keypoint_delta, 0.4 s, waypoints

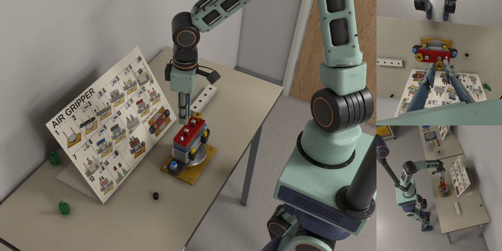R 1 826 845, 0 100 1, -17 1 -98, 25. Base. Camera 1054, 1 72 69, 100 -1 0

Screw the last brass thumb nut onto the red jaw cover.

R493525477491500491508500505 B500500500
